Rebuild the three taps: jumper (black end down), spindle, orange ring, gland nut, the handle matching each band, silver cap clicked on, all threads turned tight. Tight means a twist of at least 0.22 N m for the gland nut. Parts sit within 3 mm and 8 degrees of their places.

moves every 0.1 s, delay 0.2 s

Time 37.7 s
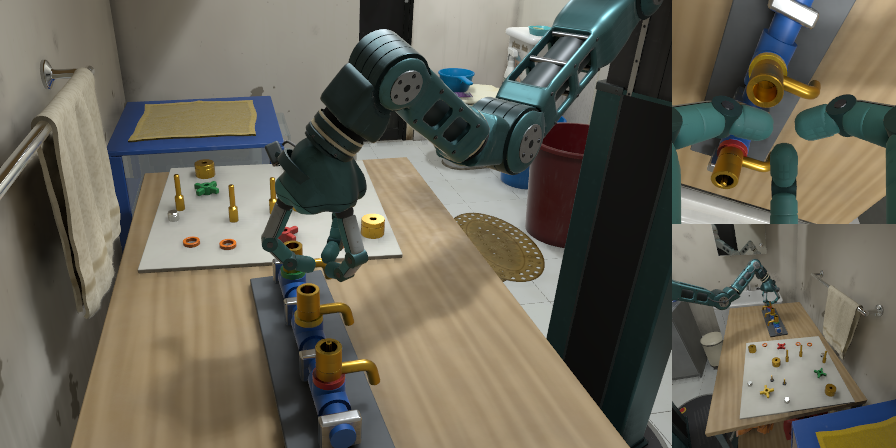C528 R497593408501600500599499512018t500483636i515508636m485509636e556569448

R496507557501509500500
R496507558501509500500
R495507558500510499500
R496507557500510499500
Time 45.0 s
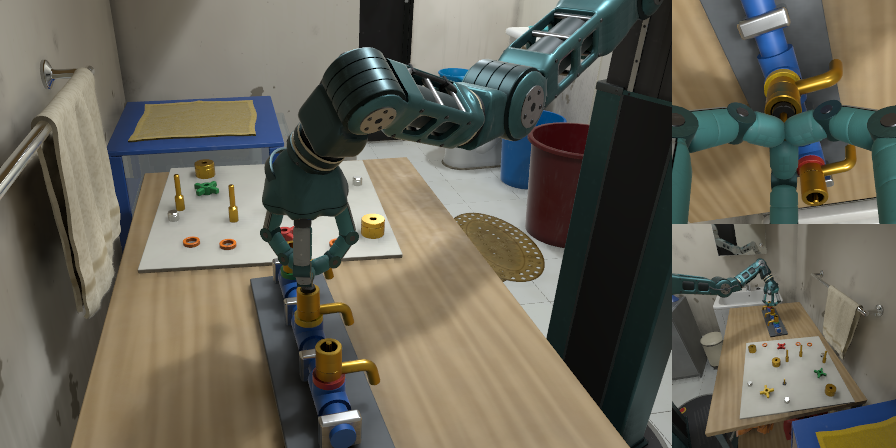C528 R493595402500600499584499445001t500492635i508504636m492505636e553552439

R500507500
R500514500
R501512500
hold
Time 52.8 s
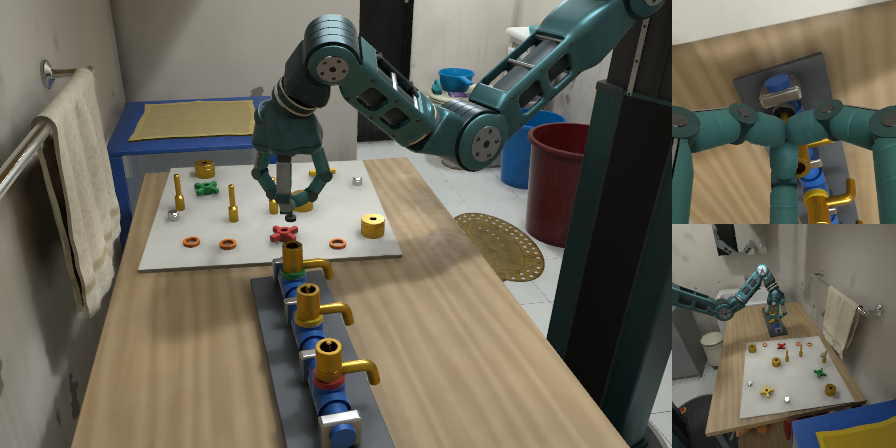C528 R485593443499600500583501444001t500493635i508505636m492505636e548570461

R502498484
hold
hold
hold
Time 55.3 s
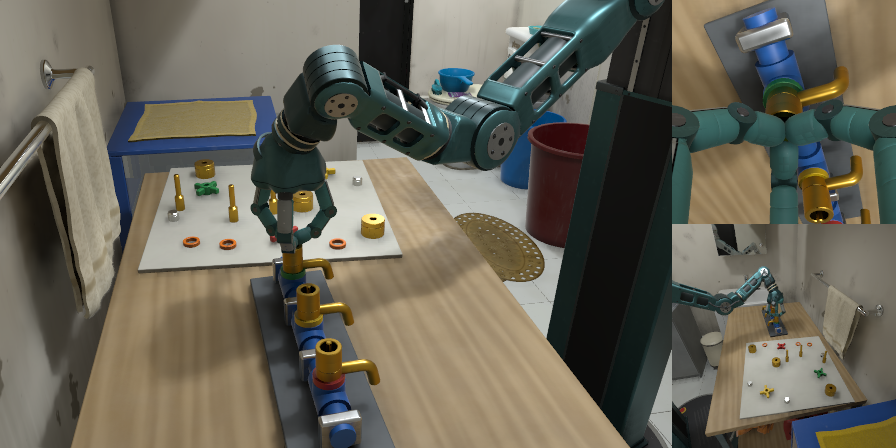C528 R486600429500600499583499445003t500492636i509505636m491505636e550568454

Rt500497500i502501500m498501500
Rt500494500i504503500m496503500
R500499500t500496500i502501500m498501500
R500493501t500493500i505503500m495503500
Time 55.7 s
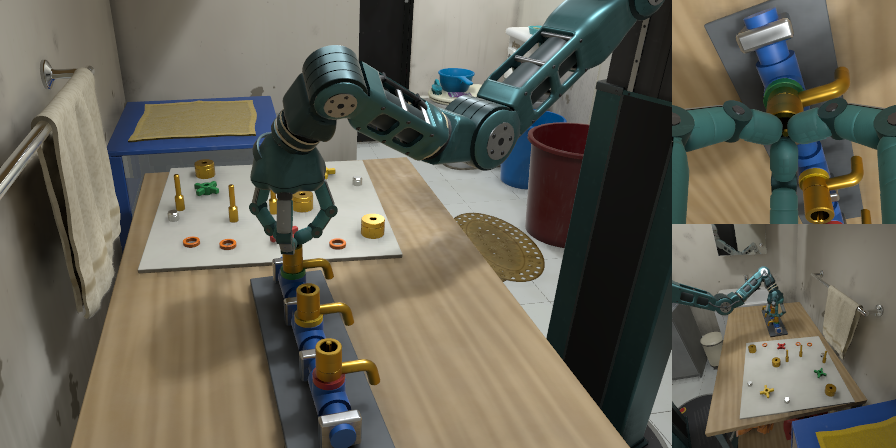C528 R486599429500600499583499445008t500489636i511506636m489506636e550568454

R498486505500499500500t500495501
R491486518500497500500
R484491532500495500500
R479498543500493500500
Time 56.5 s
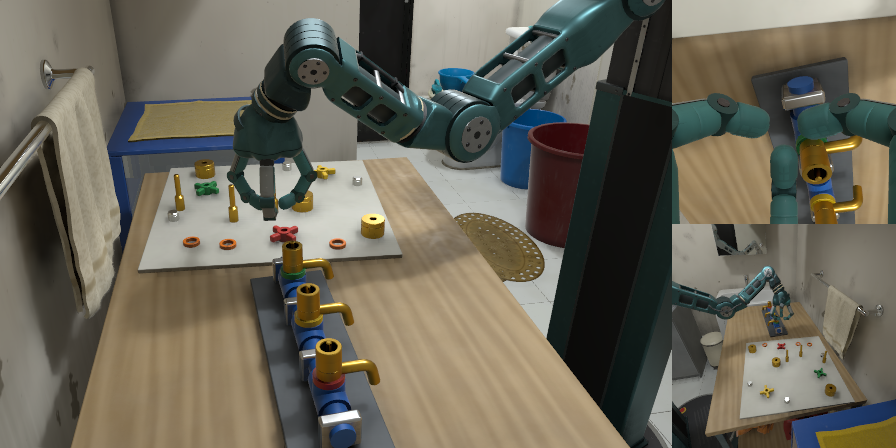C528 R477595448500600500589499454022t500481637i516509636m484509636e545568463

R476505549500491501500
R476504549500492501500
R476505549500492500500
R476505547500492500500
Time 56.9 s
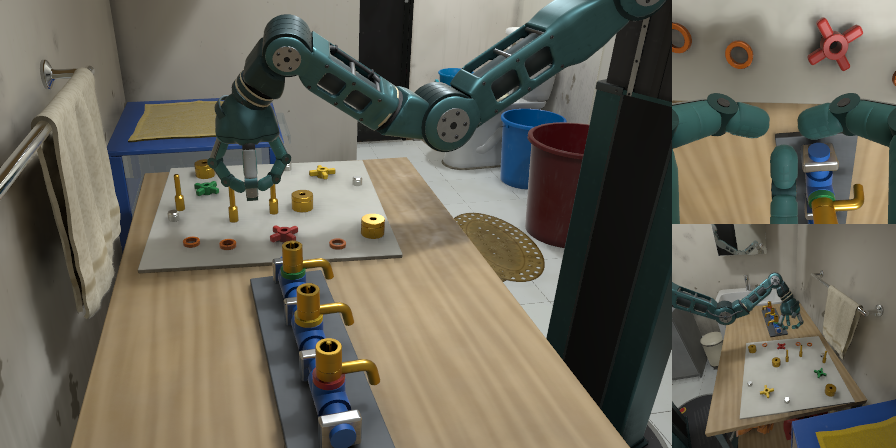C528 R467597468500600500594500465022t500480637i516509636m484509636e541569476

R477504545500493501500
R482504536500494501500
R488502526500496501500
R494501513
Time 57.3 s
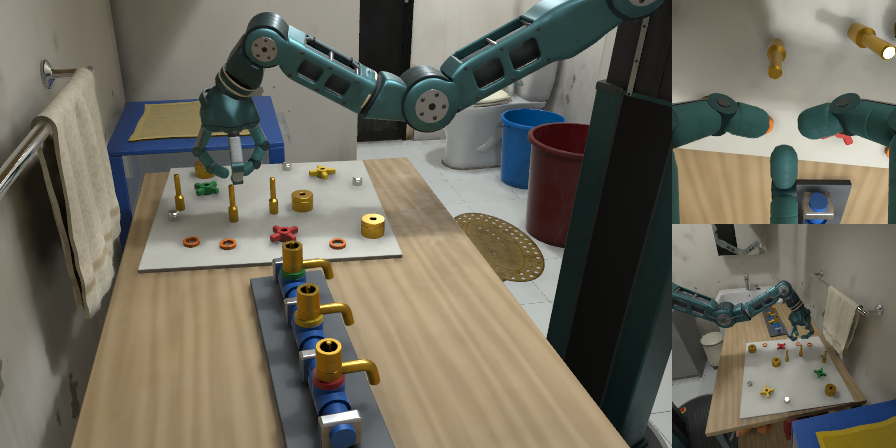C528 R457599487501600500597499475022t500480637i516509636m484509636e536565488

hold
hold
hold
hold
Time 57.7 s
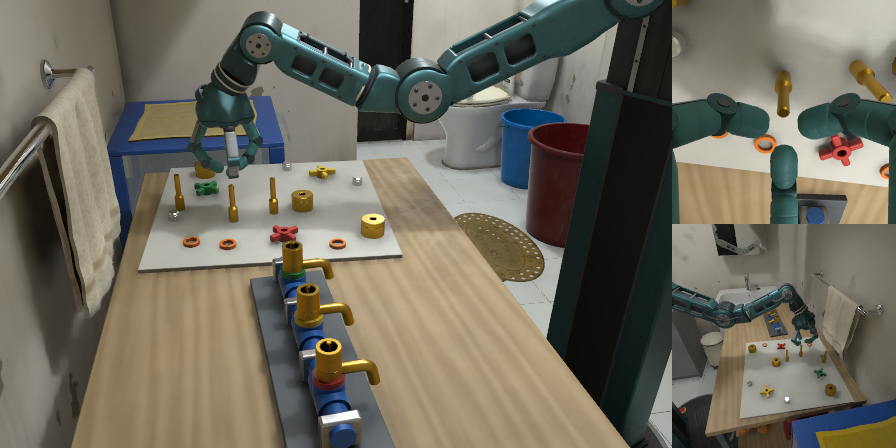C528 R455600492500600500598500478022t500480637i516509636m484509636e535563492

R500511499
R500522499501499500500t500504499i498499500m502499500
R501525499t500506499i496498500m504498500
R500520499t500505500
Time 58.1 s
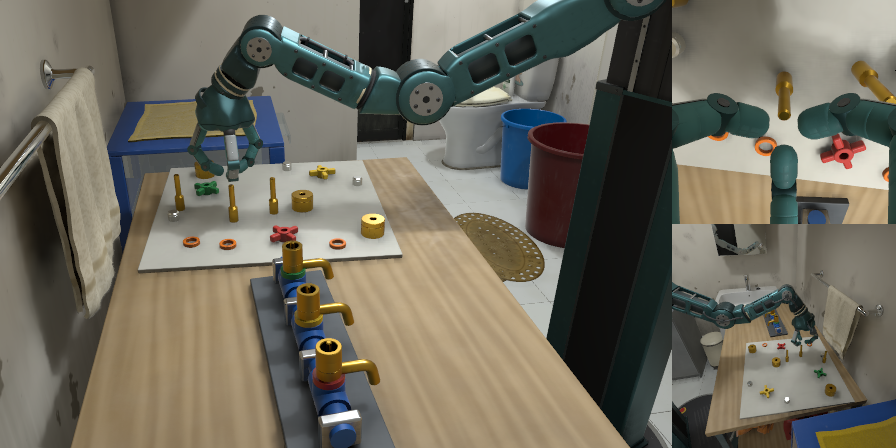C528 R455602492500600500598500478022t500481637i516509636m484509636e535563492

R500512499t500504500i496498500m504498500
Rt500504500i496498500m504498500
Rt500504500i496498500m504498500
Rt500504500i496498500m504498500
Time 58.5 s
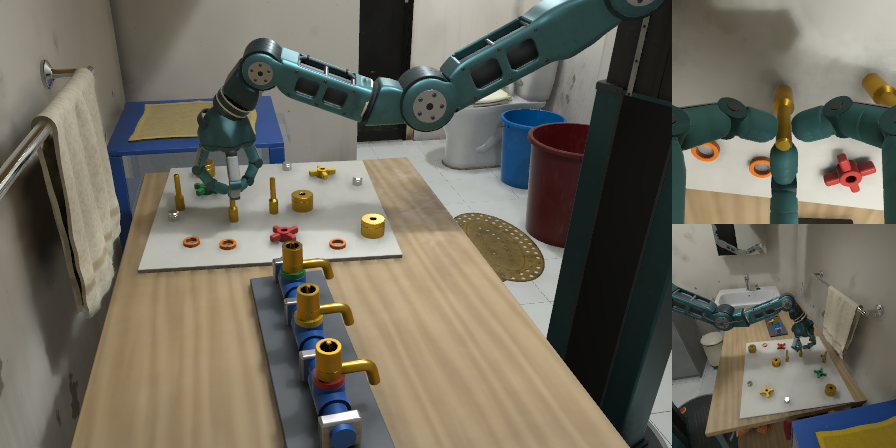C528 R455609492500600501598500479011t500487636i512507636m488507636e536566491

Rt500501499i498499498m502499498
Rt500504496i493496494m507496494
R500499500t500507493i489494490m511494490
R500493500t500508493i488493490m512493490
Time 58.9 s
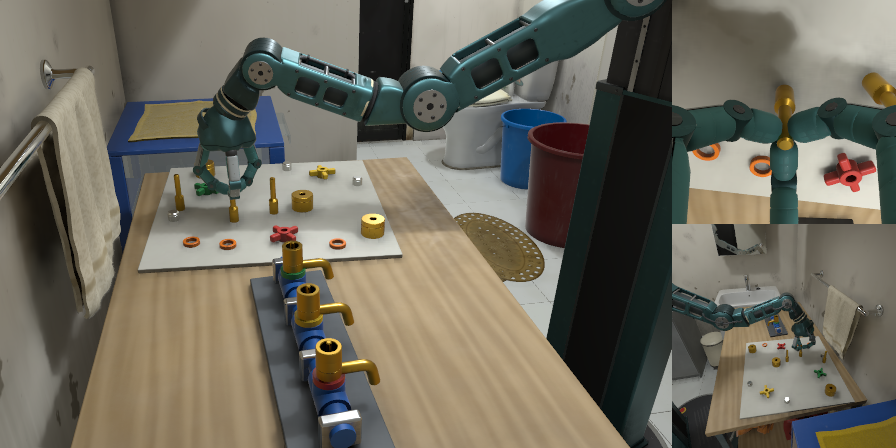C528 R455609492500600501598500479007t500489637i510506637m490506637e537566491

R500484499t500507495i489494492
R502472495m511494492
R505464488500499500500
R510463474500497500500
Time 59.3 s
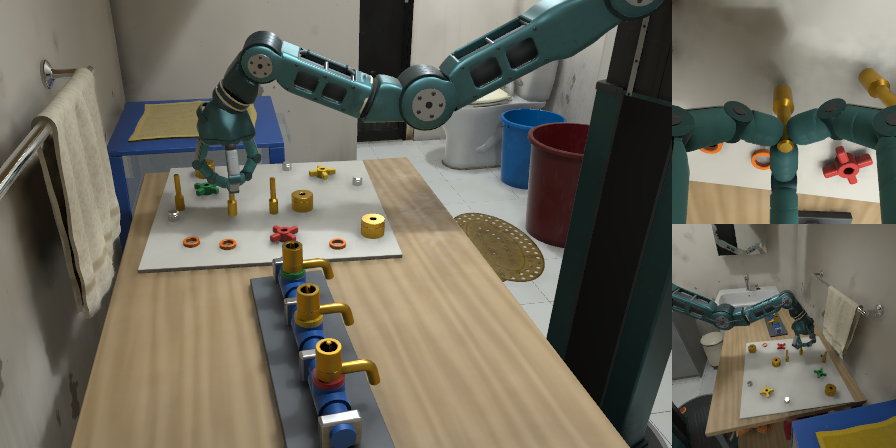C528 R455605491500600501598500479005t500490635i510506635m490506635e536565491

R515468460500496500500
R519476450500495500500
R521484447500495499500
R521490446500494499500
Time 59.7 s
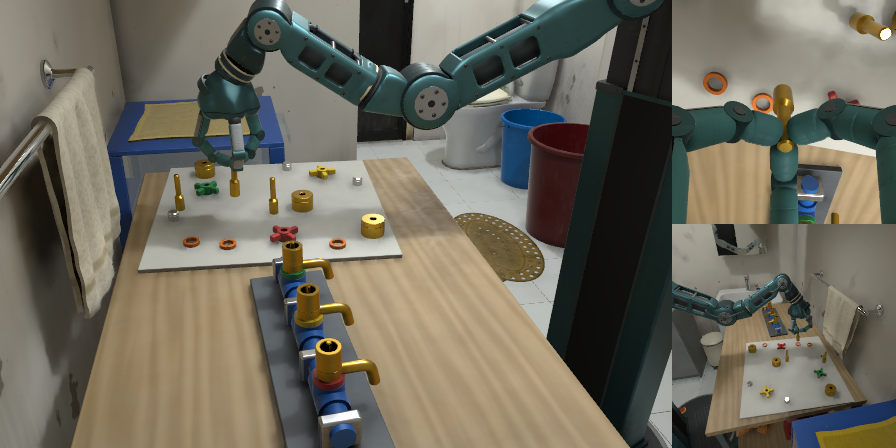C528 R460591479499600500599501483005t500490635i510506635m490506635e536563486

R521491446500494499500
R521492446500494500500
R521492446500495500500
R521492445500495500500
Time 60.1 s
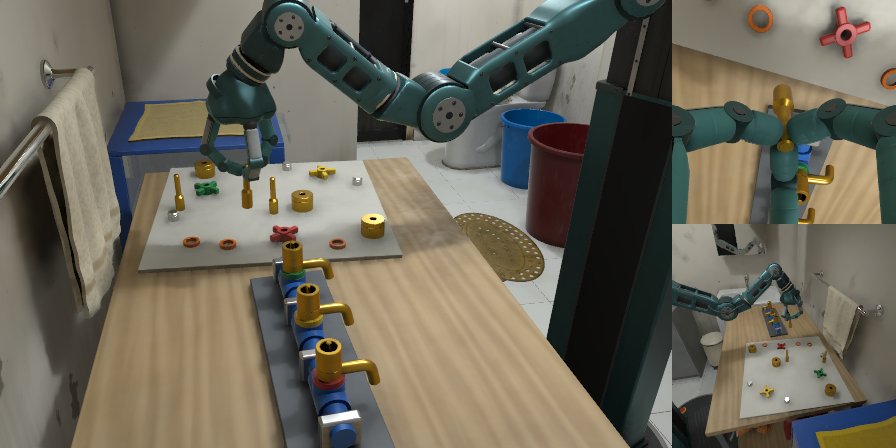C528 R469586454500600501600500492005t500490635i510506635m490506635e540564471

R521492445499494499500
R521492446499494499500
R521492446500494500500
R521492446500494500500
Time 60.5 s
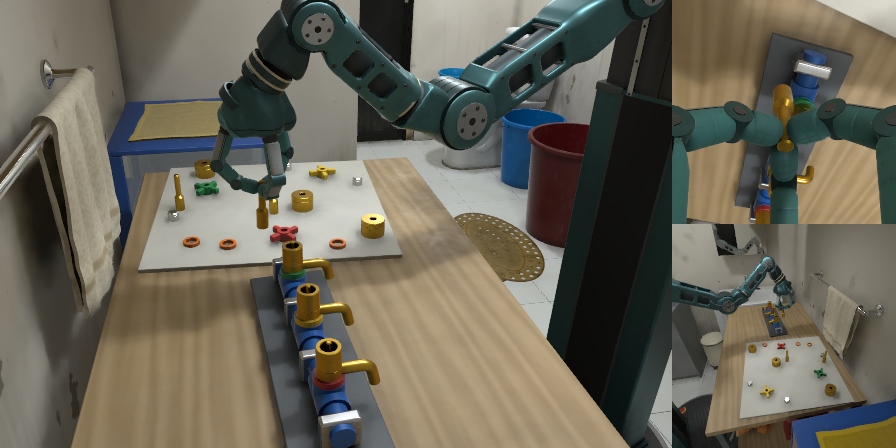C528 R478583432500600500600500500005t500490635i510506635m490506635e544562459

R521492446500494500500
R521492445499494500500
R521492445499495500500
R521491446500495500500
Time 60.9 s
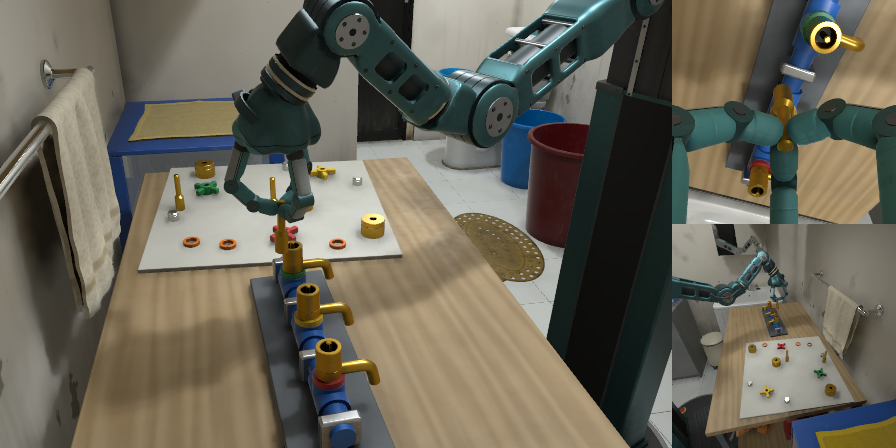C528 R487580409500600501600500509005t500490635i510506635m490506635e548556446

R521492446500494500500
R521495446499494500500
R520500450499495500500
R515508462499496500500
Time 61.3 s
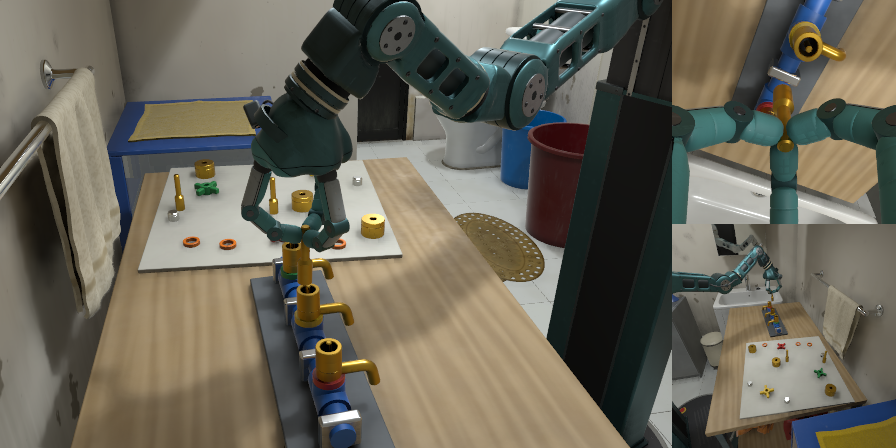C528 R495578387500600501599500516005t500490635i510506635m490506635e554544435

R509513477
R503511490
hold
hold
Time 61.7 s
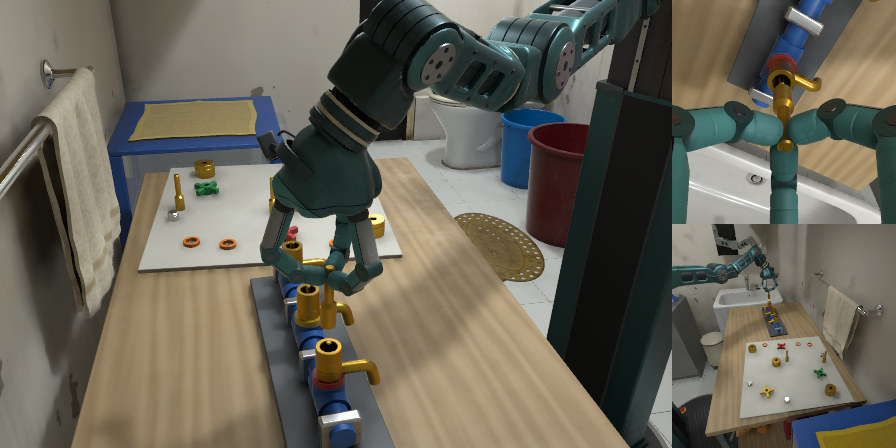C528 R500581375500600500598500520005t500490635i510506635m490506635e557537430

R500500501500499501500
hold
hold
R500502500500500498500
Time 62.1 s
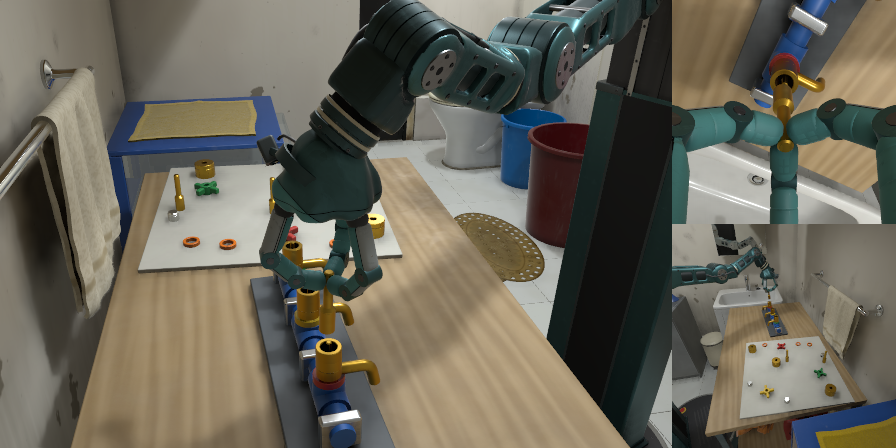C528 R500582376500600500598500521005t500490635i510506635m490506635e557538430

R500505500501500497500
R499507500
R500507501
R500507501
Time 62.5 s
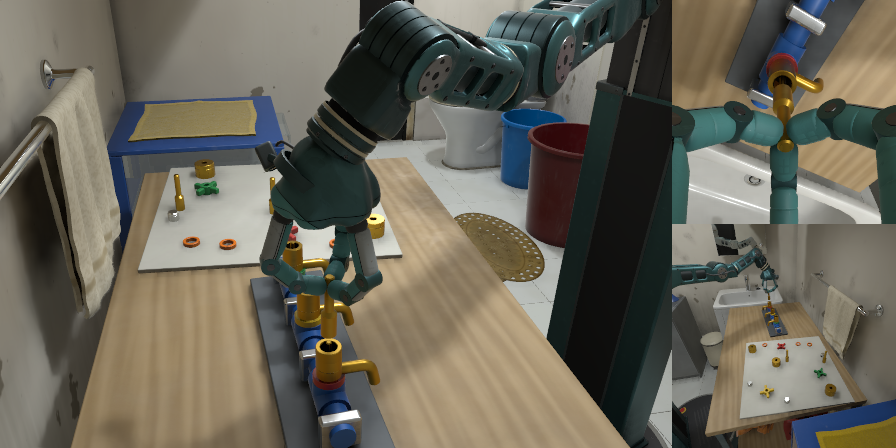C528 R500583376502600501598498521005t500490635i510506635m490506635e557534430

R500507500
R500507500
R500506500
R500504500
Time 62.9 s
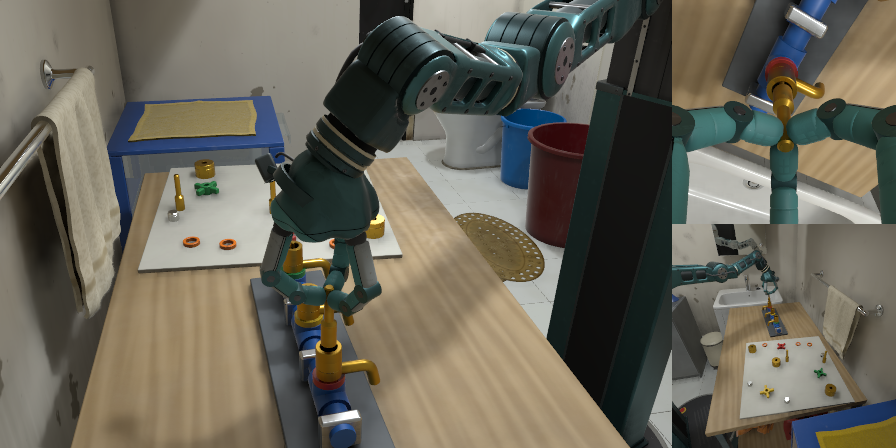C528 R500586376502600501598498521005t500490635i510506635m490506635e557536430

hold
hold
hold
R500504500t500506496i488494491m512494491
R500509500
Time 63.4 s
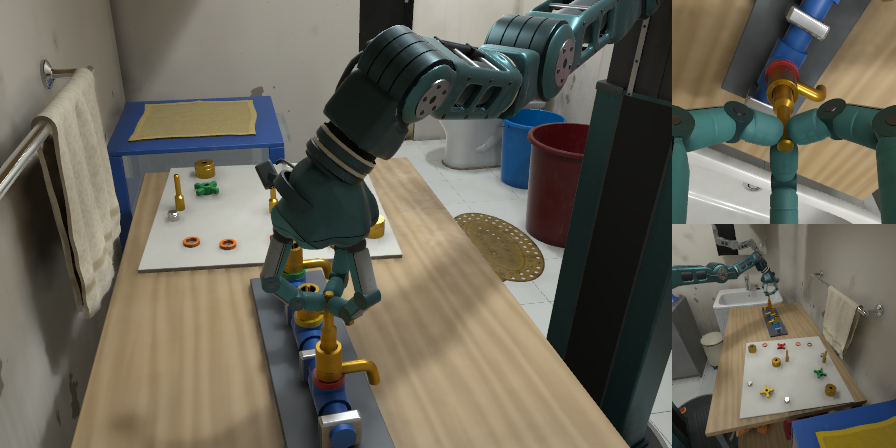C528 R500588376502600501598498521005t500490635i510506635m490506635e557536430

R500512501
R500510500
R500506500
hold
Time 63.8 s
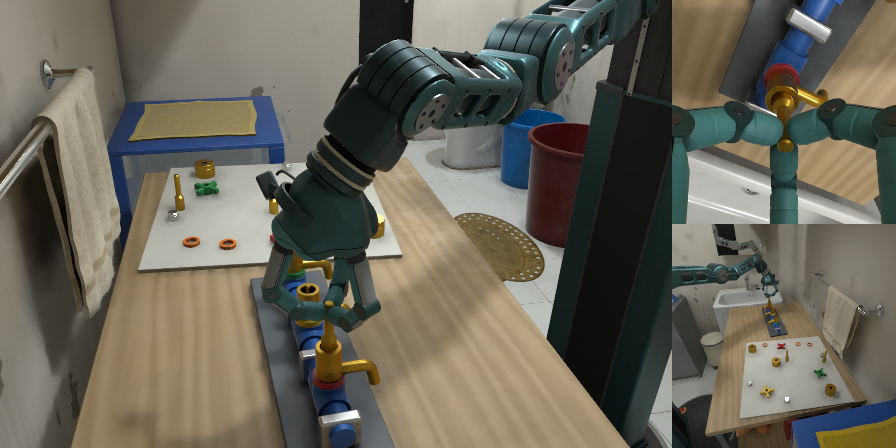C528 R500591376502600501598498521005t500490635i510506635m490506635e557537430

hold
hold
Ri489494491
Rt500503498i494497496m506497496
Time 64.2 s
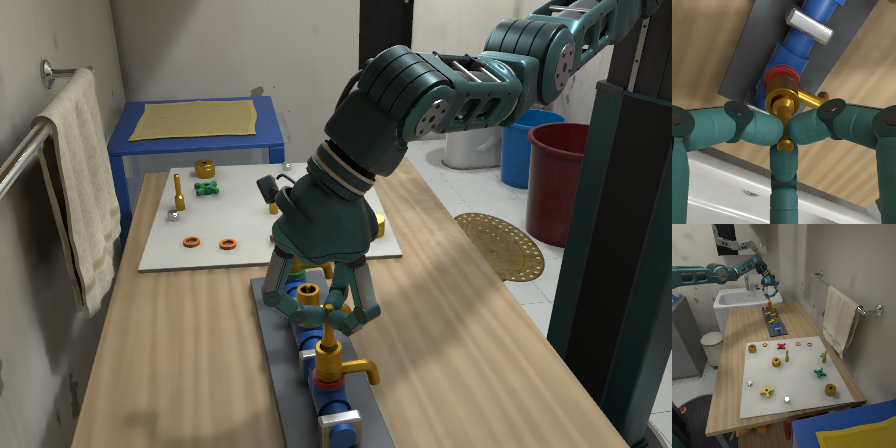C528 R500592376502600501598498521005t500490635i510506635m490506635e557538430

R500501500t500499500i499500500m501500500
Ri501500500m499500500
Rt500498500i502501500m498501500
Rt500498500i502501500m498501500
Rt500497500i503502500m497502500
Rt500496500i503502500m497502500
R500498500i502501500m498501500
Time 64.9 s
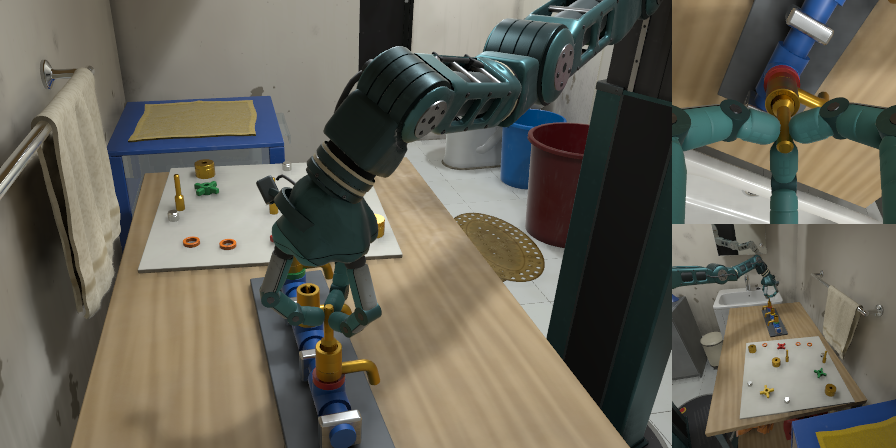C528 R500592376502600501598498521010t500487635i512507636m488507636e557538430

R500492500t500496501i503502501m497502501
R500485501t500497501
R499479505500501500500
R497479513500502500500
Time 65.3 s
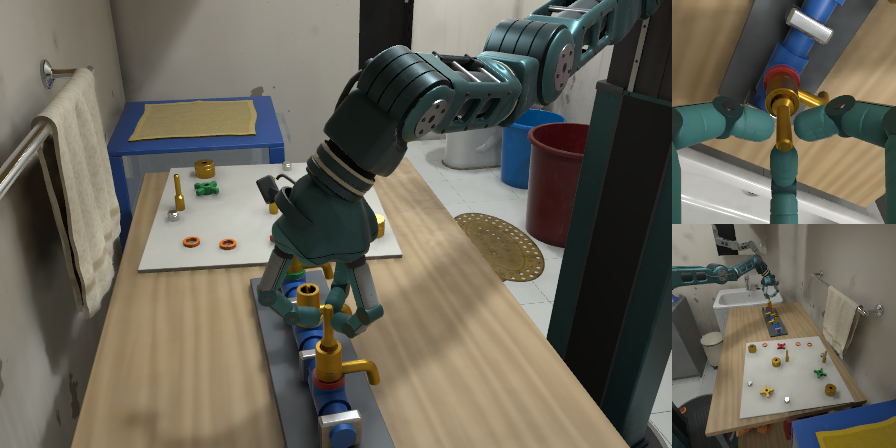C528 R500591376502600501598498521017t500483635i514508636m486508636e557538430

R493487528500504500500t500499500
R490497543500505500500
R488505553500507499500
R487507557500507500500
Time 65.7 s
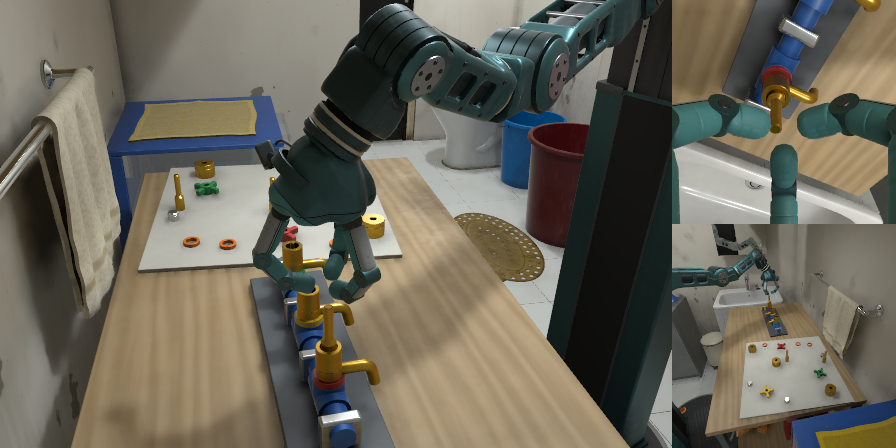C528 R498583381502600501598498518021t500481636i516509636m484509636e556543432

R487508558501507500500
R488508557501507500500
R488508557501508500500
R487508557501508500500
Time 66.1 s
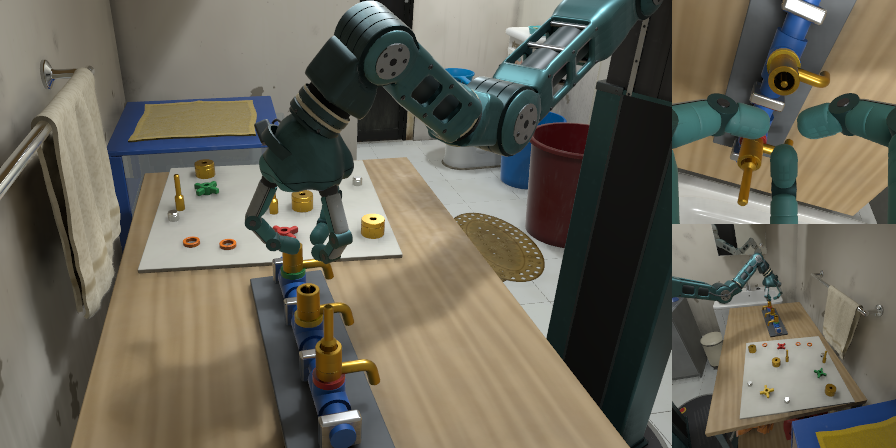C528 R493586406502600500600498507021t500481636i516509636m484509636e552562447

R487508557501507500500
R487508557500507500500
R487508556500507500500
R487508556500507500500
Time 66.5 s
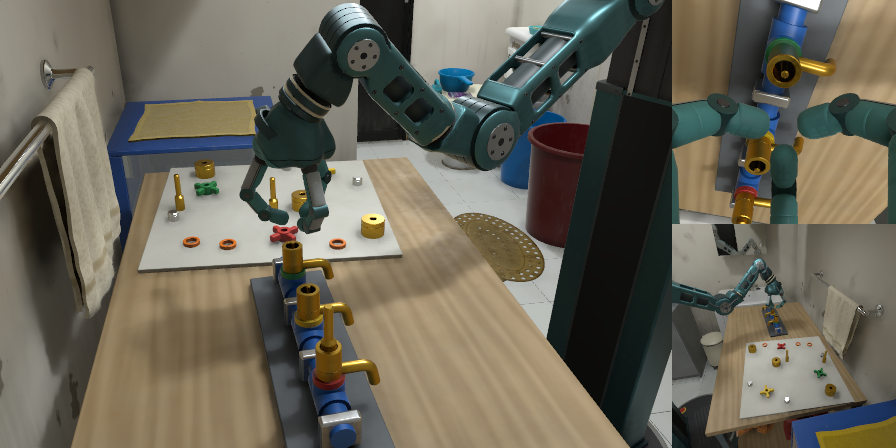C528 R488589427501600500600499497021t500481636i516509636m484509636e550569456

R487508557501507500500
R488508557501507500500
R487508557501507501500
R487509556500507501500
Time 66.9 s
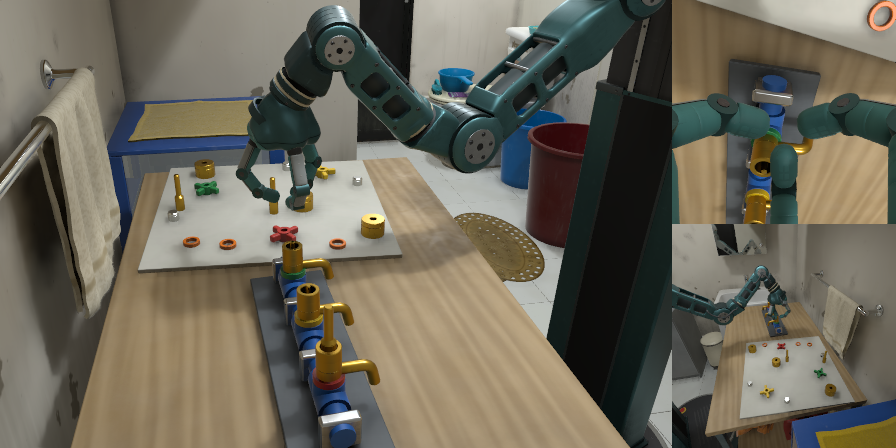C528 R482593453501600500599499486021t500481636i516509636m484509636e547575472

R487508556500508500500
R488508556500508500500
R488508556500507500500
R488508554500507501500
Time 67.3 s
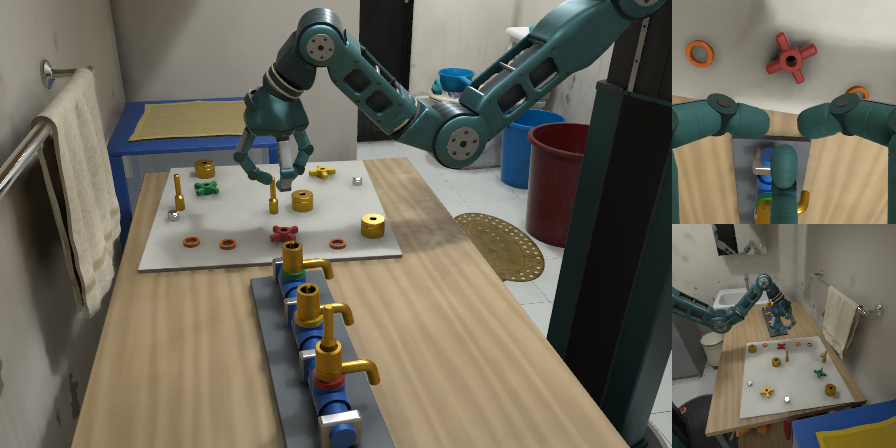C528 R477596477501600500597499475021t500481636i516509636m484509636e546577484

R490506545501506501500
R493504533501504501500
R496502517
R498501506500501500500
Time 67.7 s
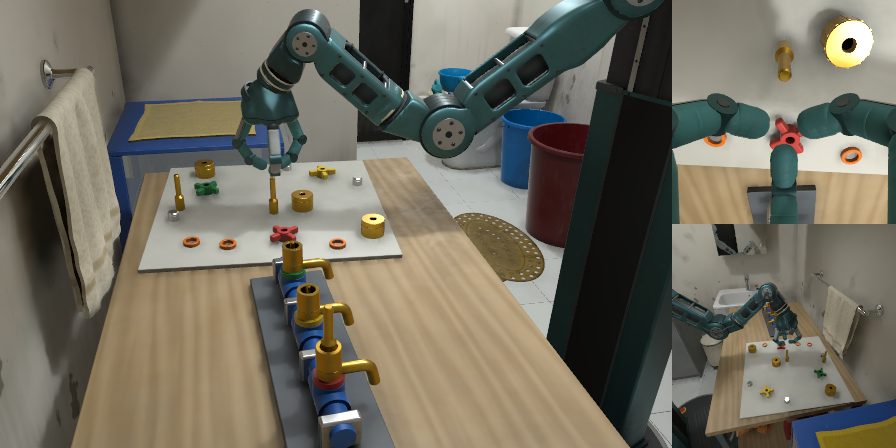C528 R473599495500600500595500468021t500481636i516509636m484509636e545577492

R500500500
hold
hold
hold
